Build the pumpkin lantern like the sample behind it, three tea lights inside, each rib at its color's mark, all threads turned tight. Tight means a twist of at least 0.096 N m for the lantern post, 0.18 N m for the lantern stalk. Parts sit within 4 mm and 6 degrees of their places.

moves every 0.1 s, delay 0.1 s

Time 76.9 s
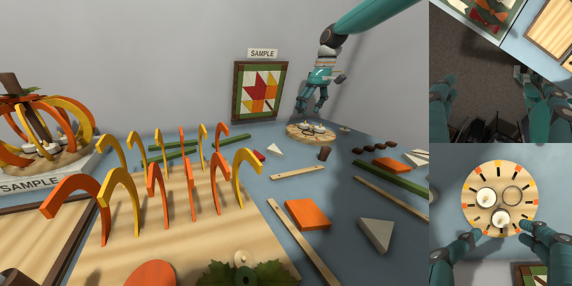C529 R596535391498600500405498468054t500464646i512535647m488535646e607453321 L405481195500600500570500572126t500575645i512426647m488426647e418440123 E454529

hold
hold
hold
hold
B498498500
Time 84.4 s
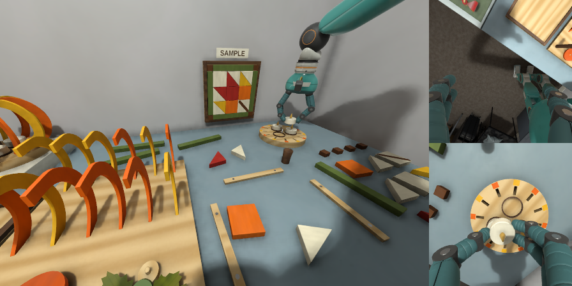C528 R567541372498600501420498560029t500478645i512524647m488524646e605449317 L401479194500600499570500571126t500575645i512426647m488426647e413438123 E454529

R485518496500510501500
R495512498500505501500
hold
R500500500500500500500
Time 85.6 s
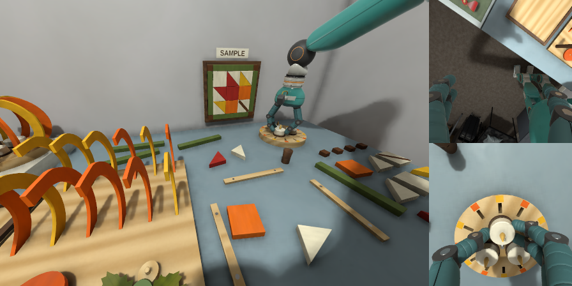C528 R563550371497600501426497568029t500478645i512524647m488524646e604455319 L401479194500600499570500571126t500575645i512426647m488426647e413438123 E454529

R501504500
hold
R500501500
hold
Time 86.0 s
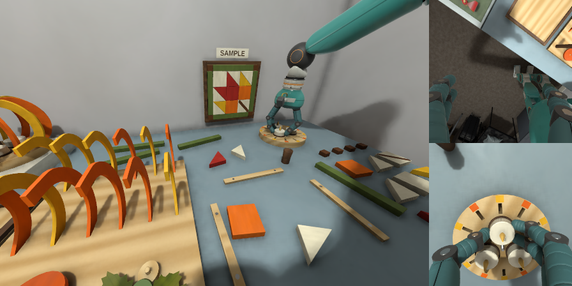C528 R563551371497600501426497568029t500478646i512524646m488524646e604456319 L401479194500600500570500571126t500575645i512426647m488426647e413438123 E454529

hold
E508500
E531500
E558500
E576500
E571500
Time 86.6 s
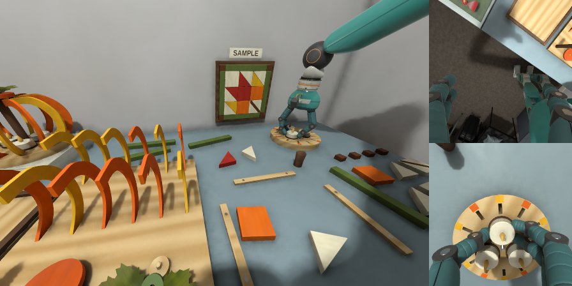C528 R571551368497600501431497572029t500478646i512524646m488524646e609456314 L398479202500600499575500566126t500575645i512426647m488426647e406438129 E463529

E547500
hold
hold
hold
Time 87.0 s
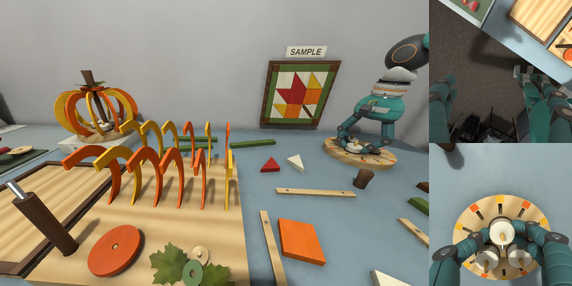C528 R604552342498600502453497588029t500478646i512524646m488524646e626457280 L393480229500600499590500544126t500575645i512426647m488426647e381440157 E474529

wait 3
Rt500508498i500493499m500494499
Rt500502500i500498500m500498500
R500500500t500499500i500501500m500501500
Rt500498500i500502500m500502500
Rt500497500i500503500m500503500
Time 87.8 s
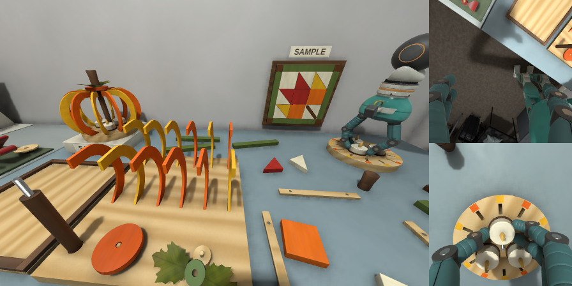C529 R608552341498600502455497589033t500476646i512525647m488526647e628456278 L394480232500600499591500542126t500575645i512426647m488426647e380439161 E475529

Rt500495500i500504500m500504500
Rt500492500i500507500m500507500
Ri500504500m500504500
hold
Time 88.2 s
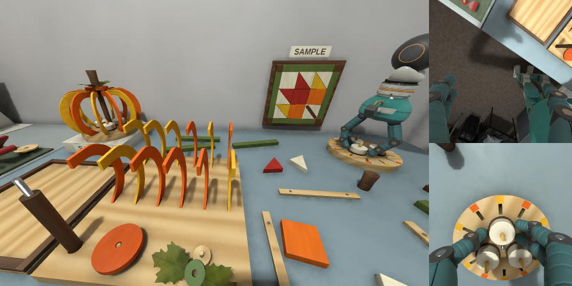C529 R608551343498600502453497588045t500469646i512531647m488531647e630456281 L397479230500600499590500544126t500575645i512426647m488426647e384439159 E475529

hold
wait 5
R500498500
R499494499
R494484497500499500500
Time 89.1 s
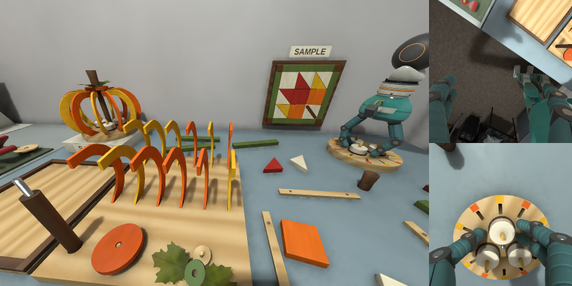C529 R608550343498600502453497588047t500467646i512531647m488531647e630455281 L397479231500600499590500544126t500575645i512426647m488426647e384439159 E475529

R485475494500497500500
R469472488500494500500
R454475482500492500500
R445480479499490500500
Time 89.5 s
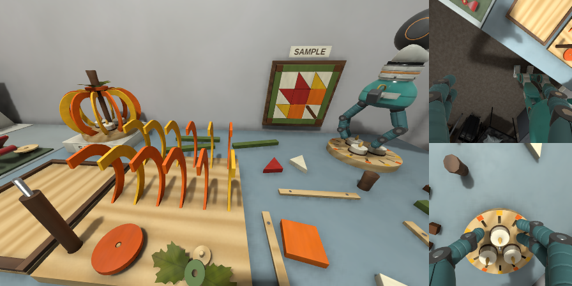C529 R596540338498600502446497584047t500467646i512531647m488531647e630449278 L397479230500600499590500544126t500575645i512426647m488426647e384439159 E475529

R442483477499489500500
R441485477499489500500
R442484477500490500500
R442484477500490500500e489518522
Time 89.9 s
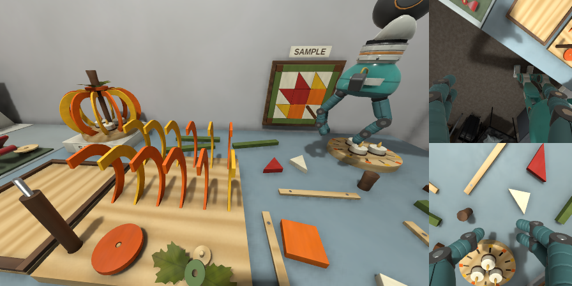C529 R571533327499600501433498574047t500467646i512531647m488531647e628453283 L397480231500600499590500544126t500575645i512426647m488426647e384439159 E475529

R441484477499489500500e483523528
R441485477499489500500
R442482477500489500500
R441486476499489500500
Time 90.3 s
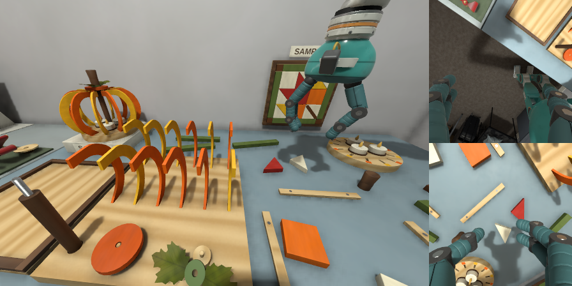C529 R546525317499600501422499562047t500467646i512531647m488531647e618464297 L397479230500600499590500544126t500575645i512426647m488426647e384439159 E475529

R442485477500490500500
R441485477500489500500
R441486477500489500500
R440488476499489500500
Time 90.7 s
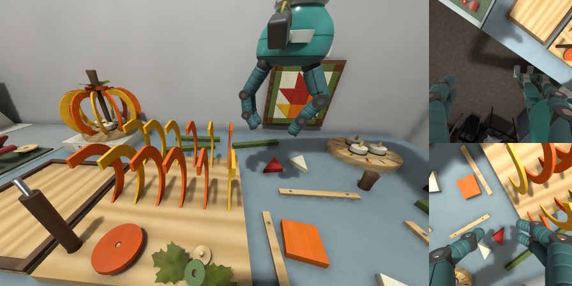C529 R520519307499600501413499549047t500467646i512531647m488531647e593473312 L397479230500600499590500544126t500575645i512426647m488426647e384439159 E475529

R441490476499489500500e434494520
R440492477500489500500e434486514
R440494477500489500500e433491507
R440496476500490500500e434492501
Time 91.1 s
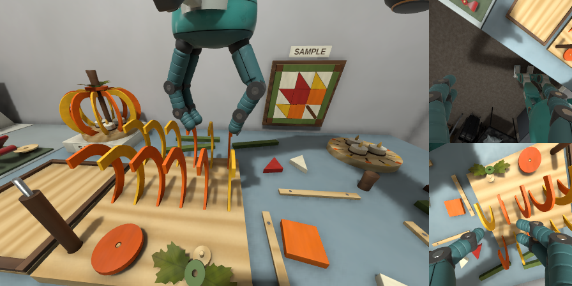C529 R494515296500600500406500534047t500467646i512531647m488531647e564471318 L397479230500600499590500544126t500575645i512426647m488426647e384439159 E475529

R440496476500490500500e436485496
R440497476500489501500e438487490
R441498476500489501500
R443501477500490501500
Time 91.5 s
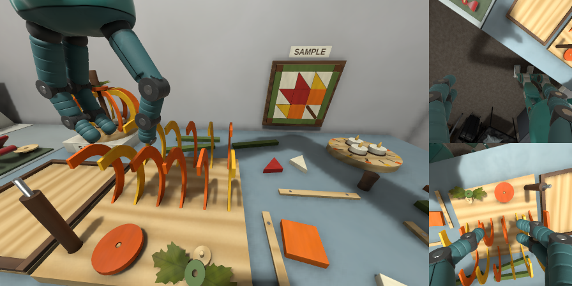C529 R468514286500600500402500518047t500467646i512531647m488531647e535466314 L397480231500600499590500544126t500575645i512426647m488426647e384439159 E475529

R450506480500491500500
R463512486500493501500
R479515492500496501500
R492510497
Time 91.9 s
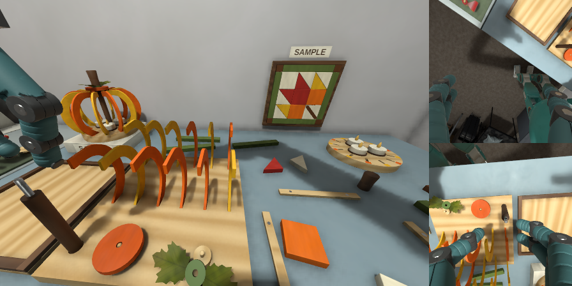C529 R450519280501600500400501510047t500467646i512531647m488531647e519468305 L394480232500600499591500542126t500575645i512426647m488426647e381439161 E475529

R498503499
hold
hold
R501514499500499501500t500506500i500494500m500495500
R501528497t500513500i500487500m500488500
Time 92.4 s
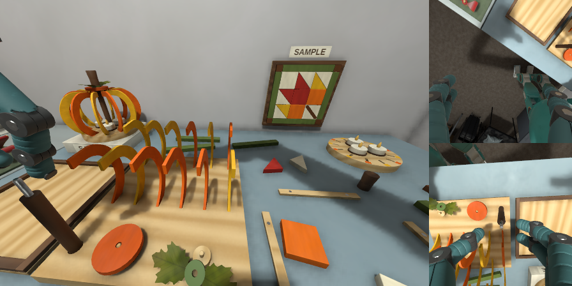C529 R451520279500600500400500508047t500467646i512531647m488531647e519470306 L397480230500600500590500544126t500575645i512426647m488426647e384439159 E475529

R501531498t500513500i500487500m500488500
R500523499t500513500i500487500m500488500
R500513500t500511500i500489500m500488500
Rt500509497i500493498m500494498
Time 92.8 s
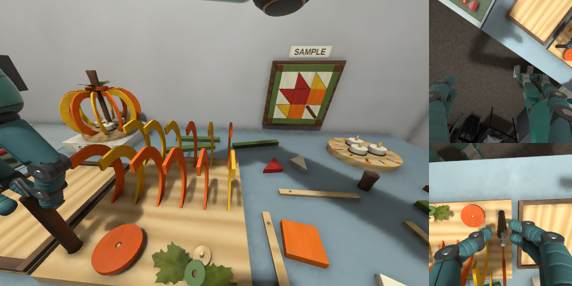C529 R451531278500600500400500507018t500482646i512517647m488518647e520476305 L397480230500600499590500544126t500575645i512426647m488426647e384439159 E475529

Rt500504499i500496499m500497499
R500500500t500506498i500495498m500496499
Rt500513495i500489496m500490497
Rt500521489i500483492m500483493
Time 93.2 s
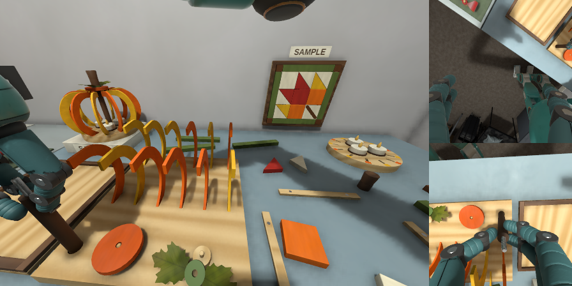C529 R451532278500600500400500507007t500488645i512512646m488513646e520476305 L397480231500600500590500544126t500575645i512426647m488426647e384439159 E475529

Rt500522488i500482492m500482492
Rt500519490i500484493m500484493
Rt500516492i500485494m500487495
Rt500515492i500486494m500488495
Rt500515493i500487495m500489495
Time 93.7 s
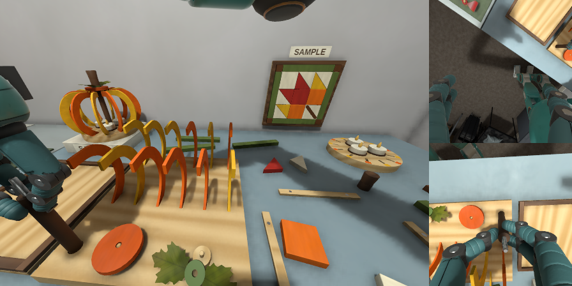C529 R451532278499600500400500507003t500490644i512510646m488511646e520476306 L397480231500600499590500544126t500575645i512426647m488426647e384439159 E475529

R500499500t500514493i500488495
R500496500t500513494m500489496
R500492500i500489495m500490496
R500489500t500512494i500489496
R500488500
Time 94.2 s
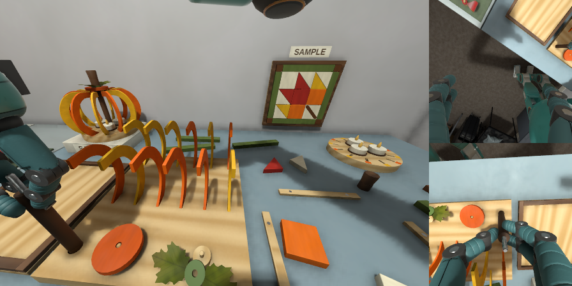C529 R451530278499600500400499507003t500490644i512510646m488511646e520474306 L397480230500600499590500544126t500575645i512426647m488426647e384439159 E475529

R500487500t500512495i500490496m500491496
R500488500t500511495
R500492500
hold
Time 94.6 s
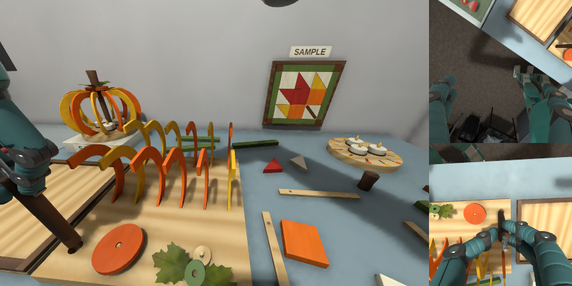C529 R451524278499600500400499507004t500490644i512510646m488511646e520472306 L397480230500600499590500544126t500575645i512426647m488426647e384439159 E475529

Rt500510495i500491496
Rm500492497
R501498500t500510496
R508488499500498500500
R516476498500495500500t500511495m500491496e512484508
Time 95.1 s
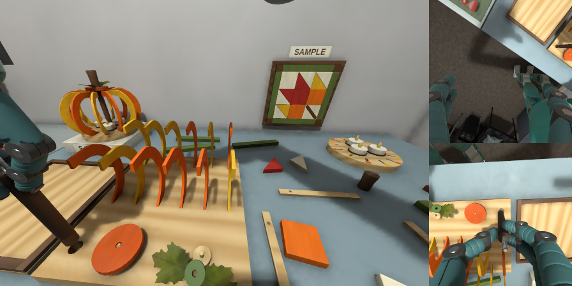C529 R451523278500600500400500507004t500490645i512510646m488511646e521471306 L397480231500600499590500544126t500575645i512426647m488426647e384439159 E475529

R529465498500491500500
R541460499500488500500
R550459501500486500500e540470516
R554461503499485500500t500510496i500492497m500492497e547467514
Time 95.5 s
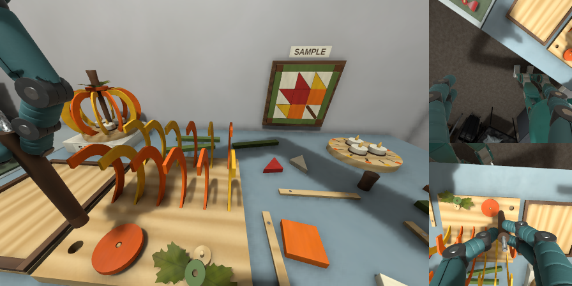C529 R464508278499600500400499494004t500490645i512510646m488511646e532460312 L394480232500600500591500542126t500575645i512426647m488426647e381439161 E475529

R557465506499484499500e551476512
R558470510499483499500e557478508
R561477515499482499500e566480504
R562482519500483500500e570488499
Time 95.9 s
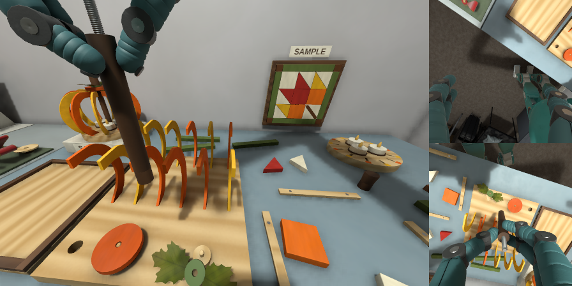C529 R489494281498600500405498470004t500490645i512510646m488511646e557450315 L394480232500600499591500542126t500575645i512426647m488426647e380439161 E475529

R562491523500483499500t500509496i500493497m500493497e572501495
R561498527499483499500e573507488
R560503530499484499500t500508496
R559508531499485499500
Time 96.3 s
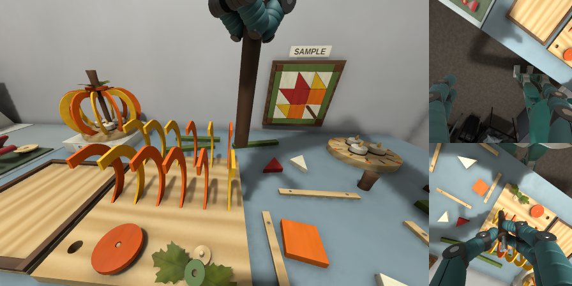C529 R517491291498600499416498445004t500490645i512510646m488511646e591451312 L397479231500600500590500544126t500575645i512426647m488426647e384439159 E475529

R558512532500485500500
R556514532500484500500
R556515533500484499500t500510496i500492497m500492496
R556515533500485499500t500511495i500491497m500491496
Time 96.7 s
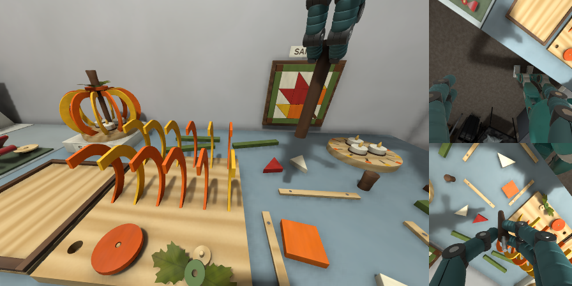C529 R542496305499600498431498428004t500489645i512510646m488511646e617451294 L397479230500600500590500544126t500575645i512426647m488426647e384439159 E475529

R556515532500485500500
R556515532501484500500
R556514532501484500500
R556514532500485499500
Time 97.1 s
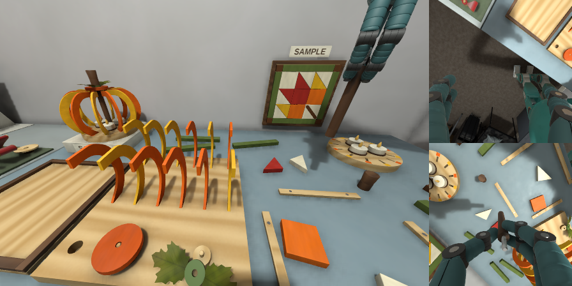C529 R566502319499600497449497414004t500489645i512510646m488511645e628442277 L397479230500600500590500544126t500575645i512426647m488426647e384439159 E475529

R557514532500485499500
R557514532500484500500
R557513532500484500500
R555514531501485500500t500510496i500492497
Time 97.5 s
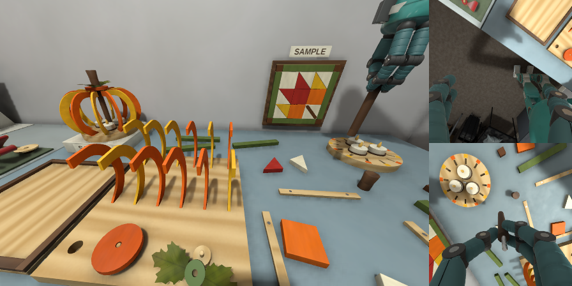C529 R590508334499600496469496405004t500489645i512510646m488511645e629440273 L397479230500600500590500544126t500575645i512426647m488426647e384439159 E475529

R552518530501485500500
R547521527500486499500
R532523519500491499500
R517523511500495499500
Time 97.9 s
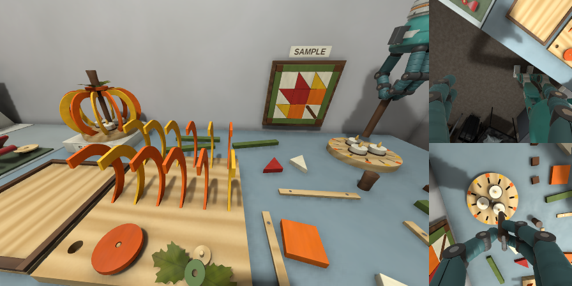C529 R612516344500600496487496401004t500489645i512510646m488511645e627446275 L394480232500600500591500542126t500575645i512426647m488426647e380439161 E475529

R506514505501497500500
R501505502t500509496i500493497m500492497
hold
hold
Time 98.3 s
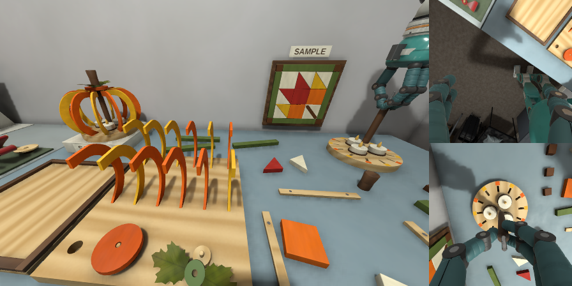C529 R615521348500600497492497400004t500489645i512510646m488511645e629447279 L397479230500600500590500544126t500575645i512426647m488426647e384439159 E475529

hold
hold
R500502499500500499500
R500504499501500498500
R500505499
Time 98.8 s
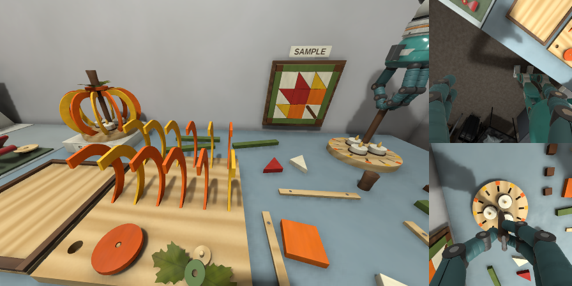C529 R615522348501600497492497400004t500489645i512510646m488511646e629447279 L397479230500600499590500544126t500575645i512426647m488426647e384439159 E475529

R500505500500500499500
R500507500
R500508500
R500505500
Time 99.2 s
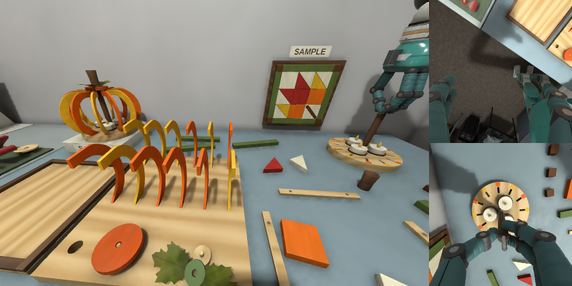C529 R615524346502600498490498401004t500489645i512510646m488511646e627448276 L394480232500600499591500542126t500575645i512426647m488426647e380439161 E475529

hold
hold
R500503500
R500505500
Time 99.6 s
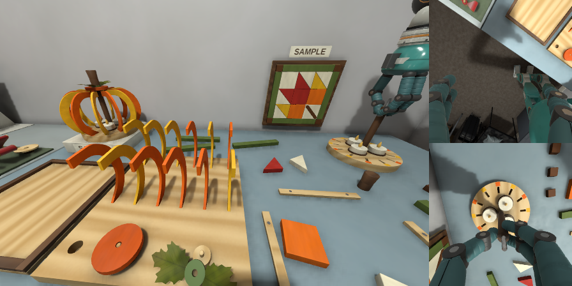C529 R615525348502600498492498400004t500489645i512510646m488511646e629448279 L397479230500600499590500544126t500575645i512426647m488426647e384439159 E475529

R500504500
hold
hold
R501502500500518500500
R501502499500537500500
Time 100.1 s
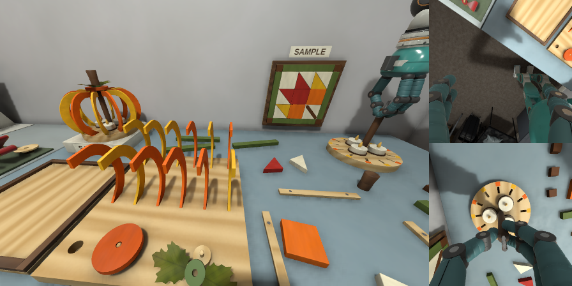C529 R615526346502600498480498402004t500490645i512510646m488511645e627449277 L394480232500600499591500542126t500575645i512426647m488426647e380439161 E475529

R501502499500544500500
R501502499500545500500
R501502499500545500500
R501502498500545500500
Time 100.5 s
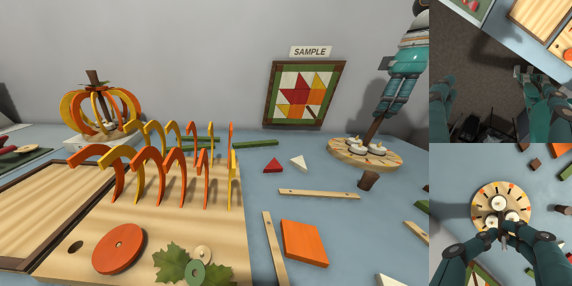C529 R615526345500600497424498435004t500489645i512510646m488511645e627449277 L394480232500600499591500542126t500575645i512426647m488426647e380439161 E475529

R501502498500545500500
R501502498500545500500
R500502498500545500500
R500502498500545500500
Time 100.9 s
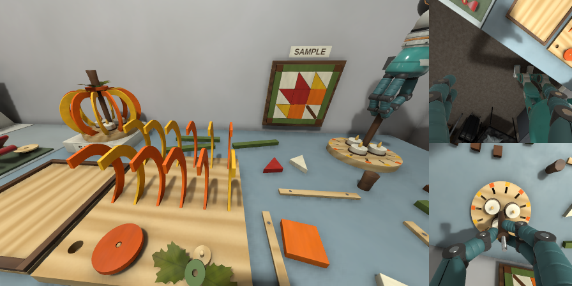C529 R615526345498600498400498495004t500489645i512510646m488511645e628448276 L394480232500600499591500542126t500575645i512426647m488426647e380439161 E475529

R500502498500545500500
R499502498500545500500
R499502498500545500500
R499502498500545500500
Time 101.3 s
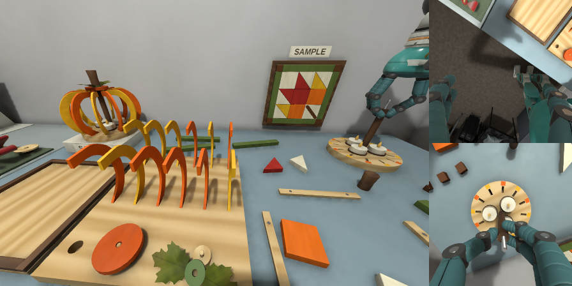C529 R615526344497600500419498558004t500489645i512510646m488511645e628446274 L394480232500600499591500542126t500575645i512426647m488426647e380439161 E475529

R499502498500545500500m500491496
R498502498500545500500
R498502499500545500500
R498502499500545500500
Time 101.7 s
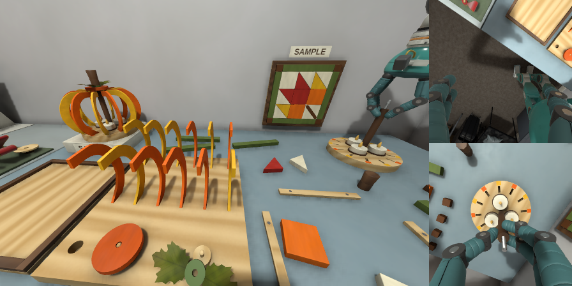C529 R615526344498600502472498596004t500489645i512510646m488510645e628445273 L394480232500600499591500542126t500575645i512426647m488426647e380439161 E475529

R498502499500545500500
R498502500500545501500
R498502500500545501500i500492497
R498502500500545500500
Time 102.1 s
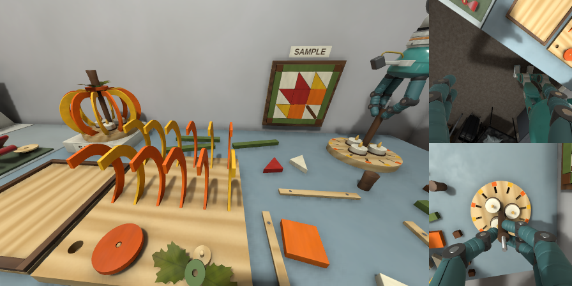C529 R614526344499600503537498593004t500489645i512510646m488510645e628444273 L394480232500600499591500542126t500575645i512426647m488426647e380439161 E475529

R498502500500545500500
R498502501500545500500
R498502501500545500500
R499502501500545500500
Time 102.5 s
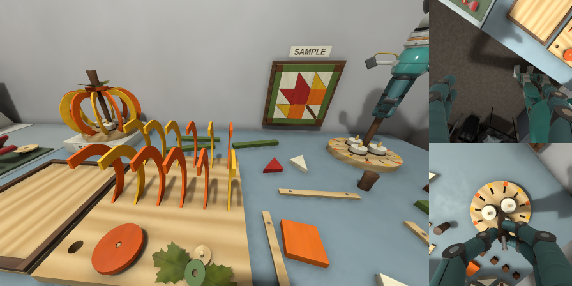C529 R614527344501600504587497550004t500489645i512510646m488511645e628445273 L394480232500600499591500542126t500575645i512426647m488426647e380439161 E475529

R499502501500545500500
R499502501500545500500
R499502502500545500500
R500502502500545500500
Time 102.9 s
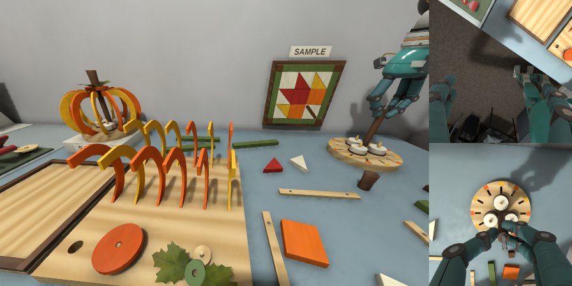C529 R614527345503600502599497485004t500490645i512510646m488511645e628446274 L394480232500600500591500542126t500575645i512426647m488426647e380439161 E475529

R500502501500545500500
R500502501500544500500
R501502501500545500500
R501502501500542500500
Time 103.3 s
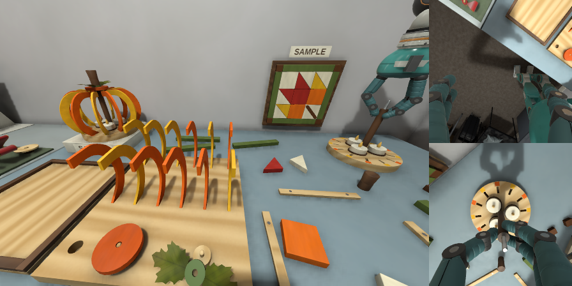C529 R614527345504600500569498428004t500489645i512510646m488510645e628448276 L394480232500600500591500542126t500575645i512426647m488426647e381439161 E475529

R500502501500527500500
hold
hold
hold
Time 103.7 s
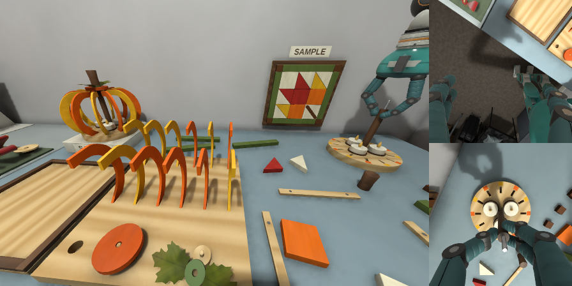C529 R614527346504600500550498414004t500489645i512510646m488510645e628448276 L394480232500600500591500542126t500575645i512426647m488426647e381439161 E475529

R500501500500500501500t500505498i500496499m500495498
R500501500500500502500t500499500i500499500m500499500
R500500500500500503500t500498500i500501500m500501500
R500500500501497503500t500497500i500503500m500503500
R499500500501482502500t500497500i500504500m500504500
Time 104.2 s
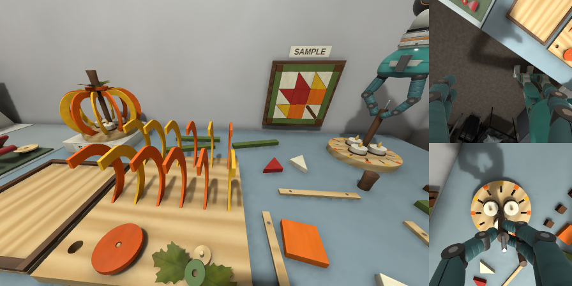C529 R614526345501600500551500414007t500487645i512511646m488512646e628447275 L394480232500600499591500542126t500575645i512426647m488426647e380439161 E475529

R499500499500466500500i500504500
R499500500500458500500t500498500m500503500
R499500500500457500500m500500499
R500500499500457500500m500499500
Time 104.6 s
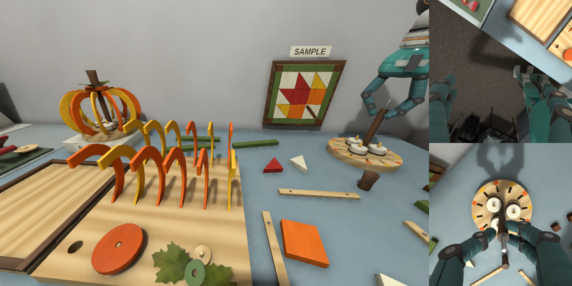C529 R614526348500600500587501450013t500485645i512515646m488515646e629447278 L397479231500600499590500544126t500575645i512426647m488426647e384439159 E475529

R500500499500456500500
R500500499500457500500
R500500499500456500500
R500500499500456500500
